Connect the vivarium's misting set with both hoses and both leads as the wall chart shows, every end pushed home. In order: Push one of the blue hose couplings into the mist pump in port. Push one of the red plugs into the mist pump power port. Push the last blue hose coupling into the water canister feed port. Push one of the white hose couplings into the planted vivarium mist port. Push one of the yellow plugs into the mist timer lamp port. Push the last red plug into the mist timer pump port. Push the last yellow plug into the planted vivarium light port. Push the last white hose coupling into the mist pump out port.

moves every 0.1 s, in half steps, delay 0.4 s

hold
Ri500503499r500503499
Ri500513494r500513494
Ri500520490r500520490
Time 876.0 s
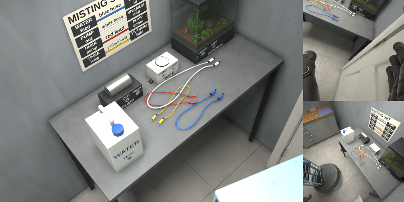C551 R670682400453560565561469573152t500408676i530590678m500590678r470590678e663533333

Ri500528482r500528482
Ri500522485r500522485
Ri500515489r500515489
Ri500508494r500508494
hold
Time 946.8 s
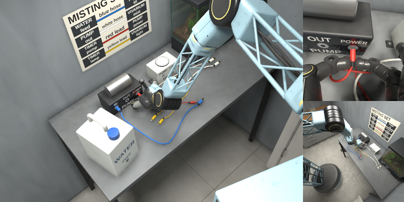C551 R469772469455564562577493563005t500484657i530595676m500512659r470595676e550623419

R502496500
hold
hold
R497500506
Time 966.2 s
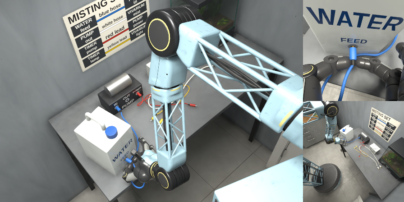C551 R462772383441564550561493579007t500483658i530594676m500513660r470605672e508622396

R488504512t500510495i500499500m500485492
R474508522t500511494m500483491
R474506522t500513493i500502499m500481489r500501499
Rt500514493m500479488
R490504508t500515492m500477486
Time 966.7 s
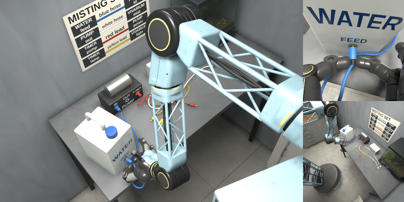C551 R462772383442564550561493579007t500483658i530593677m500513660r470606672e508622396

Rt500516491m500476485r500498501
Rr500496502
hold
R493502507r500496502
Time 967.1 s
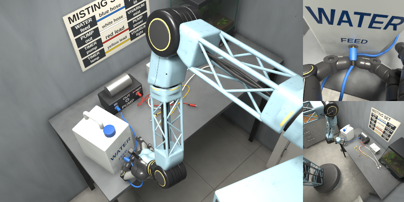C551 R459773385441564550560493579007t500483658i530593676m500513660r470607671e508622396

R500498502r500496502
R507494497
R507496497r500496502
hold
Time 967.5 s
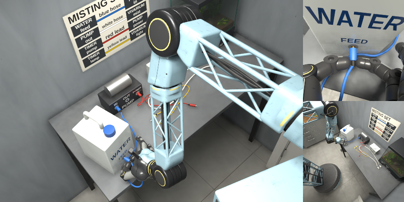C551 R459773385441564550560493579007t500483658i530594676m500513660r470603673e508622396

hold
Rm500476484r500497501
Rt500513492i500499501m500480488r500497501
Rt500511493m500483490r500497501
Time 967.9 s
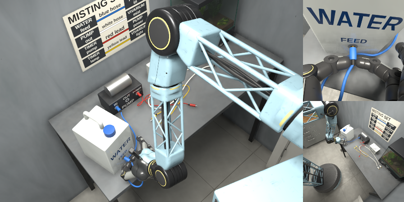C551 R460772385441564550560493579007t500483659i530594676m500513661r470600674e508621396

Rt500509495m500487493r500496501
R498500502r500498501
R486504510i500501500
R472506520i500501499m500486493r500501500e493496495
R455504525500504500500t500511494i500501499m500484491e484492487
R443502527500508500500t500512494m500481490
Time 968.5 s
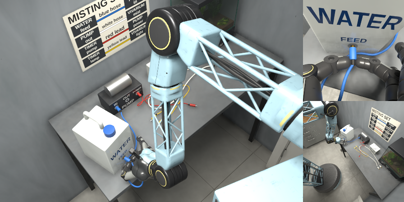C551 R460772385442564550561493579007t500483659i530593677m500513661r470593677e508621396

R441502522500510500500t500513493m500479488
R444502521502510500500t500515492m500477487
R443502523500512500500t500516491m500475485
R443500525500512500500
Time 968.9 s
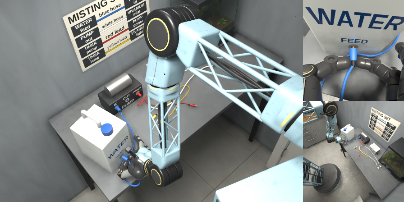C551 R454773388443564551563493578007t500483658i530594676m500514660r470594677e506621394

R445500525500510500500
R447502525500510500500
R447502527500512500500
R447500527500512500500
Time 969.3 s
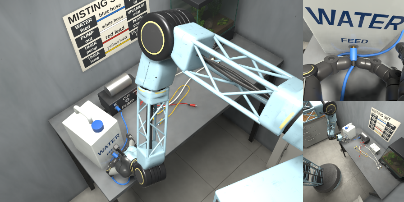C551 R444773391448564556569493572007t500484658i530594676m500514660r470594677e502621391

R449500528500510500500
R457500525502508500500
R471502517502506500500
R486502510
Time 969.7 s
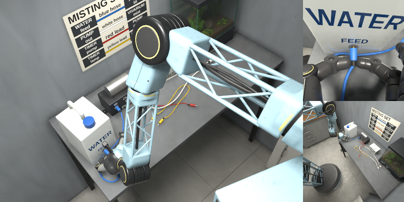C551 R436773394452564560574493567007t500484658i530594676m500514660r470594677e500622389

hold
hold
R478502523
R463500536
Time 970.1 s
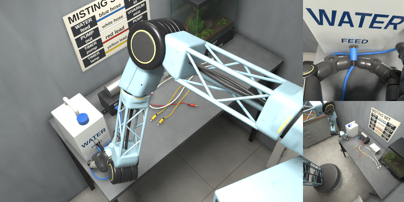C551 R430773397455564563577493563007t500484658i530594676m500514660r470594677e497623386

R451500550
R449500550
R449500550
R451500550
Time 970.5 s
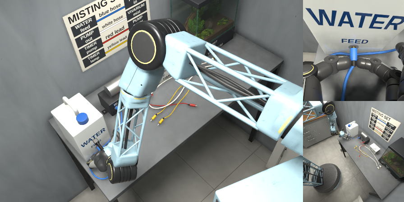C551 R428773399455564562577493563007t500484658i530594676m500514660r470594677e497623386

R450500552
R452500553
R454500553
R459500552
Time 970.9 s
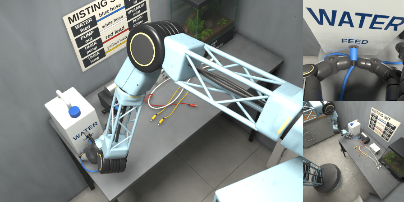C551 R419773407455564563577493563007t500484658i530594676m500514660r470594677e496624386

R468500543
R476500532
R482500523
R484500522
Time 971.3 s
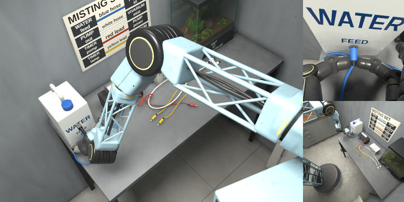C551 R410773416455564563578493563007t500484658i530594676m500514660r470594677e496627385

R484500524
R483500526
R484502524
R484502522
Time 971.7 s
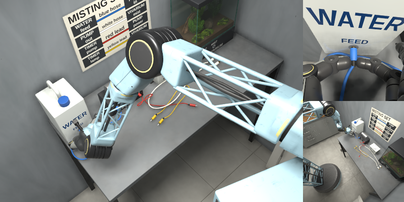C551 R406773421455564562577493563007t500484658i530594676m500514660r470594677e495628384

R487502518
hold
hold
R489504514
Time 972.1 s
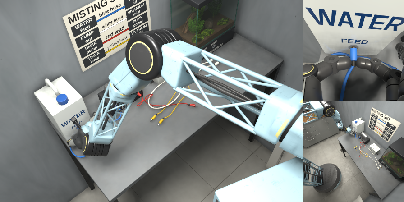C551 R404773423455564563577493563007t500484658i530594676m500514660r470594677e495630384

R487506518
R484506522
R482506523
hold
R486506522
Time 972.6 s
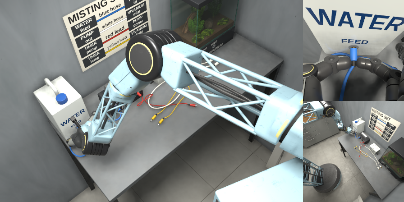C551 R403773424455564563577493563007t500484658i530594676m500514660r470594677e495630384

hold
hold
R494502511
R497500504
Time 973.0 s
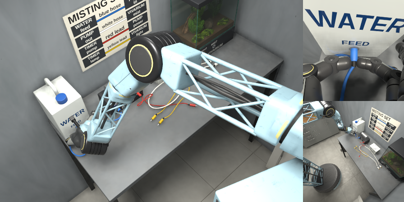C551 R402773425455564563577493563008t500484657i530594676m500515660r470594677e495631384

R502498498
R507496493
hold
R503500494
hold
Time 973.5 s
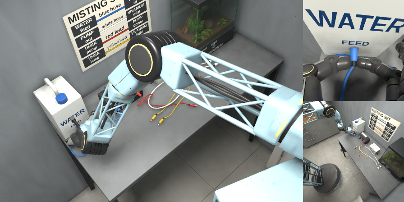C551 R403773425455564563577493563007t500484658i530594676m500514660r470594677e495630384

hold
R502500498t500514491i500503499m500477485r500503498
R502500502t500504496i500514493m500490492r500515492
Rt500494498i500522487m500504497r500524486
Rt500490500m500510499r500522486
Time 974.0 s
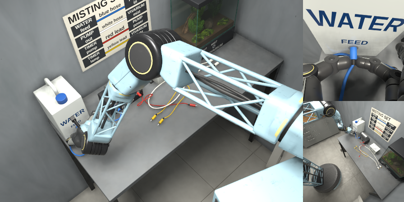C551 R403773424455564563578493563006t500484659i530594676m500514661r470594677e495629384

R500496498t500490500i500516489m500512500r500519486
R503490496i500511492m500509501r500517486
R507476493502500502500t500497500i500509493m500503500r500514487
R512464490501500504500r500510490
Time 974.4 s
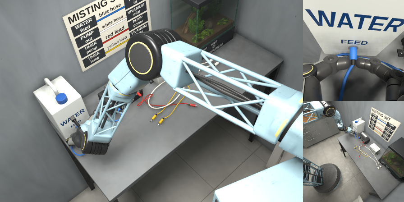C551 R403773424455564563577493563009t500482658i530609668m500514659r470610668e495629384

R517460483508496512500
R522466475513492520500
R521472473514492525500r500502498
R518476479512494522500r500500499e510506510
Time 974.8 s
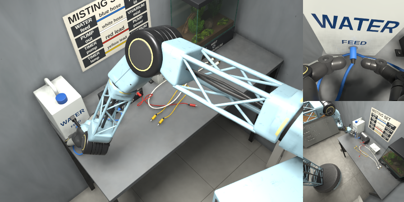C551 R404769423455563563578493563027t500474658i530624658m500524660r470628654e496627385

R511486486508496514500r500499501
Rr500498502
Rr500498502
Rr500497503
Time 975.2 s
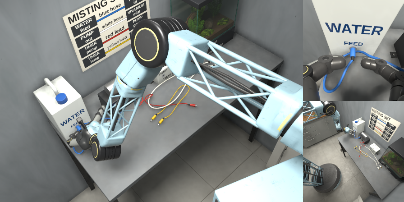C551 R408762418444551565576499566027t500474658i530625657m500524660r470630651e499624389

Rr500497502
Rr500498502
hold
Rt500500501i500499500m500500501
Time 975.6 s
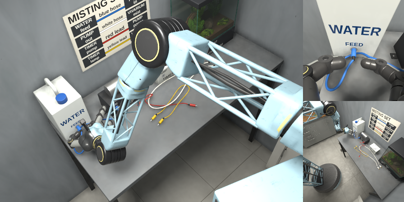C551 R409760417441547566575501566027t500474658i530625657m500524660r470626655e500624389

Rt500492509i500494505m500509509r500494505
Rt500473518i500484512m500530518r500484512
Rt500448519i500474517m500547518r500474517
Rt500443510i500473516m500551510r500472516
Ri500480511
Rm500520498
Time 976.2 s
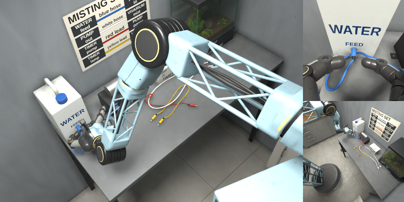C551 R409760417441547566575501567035t500470663i530622659m500529665r470622660e500624389

Rt500490497i500495502m500516496
Rm500515496
Rm500513496
Rt500499500m500509497
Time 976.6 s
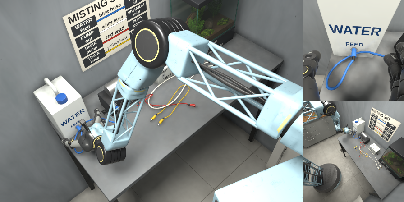C551 R409760417441547566575500567143t500414678i530594677m500580680r470593677e500624389

Rm500505498
Rm500502499
Rm500500499
R499500504502500500500m500499500
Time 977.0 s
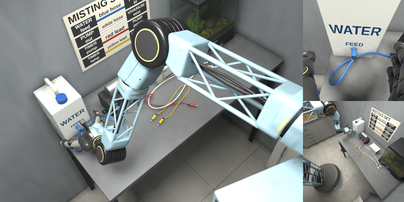C551 R409760417441547566575500567152t500407676i530590678m500595677r470591678e500624389

R488502520m500499500
R475506536504502503500m500499500
R468508547504502503500m500498500
R463508548504500503500m500498500
R466502547
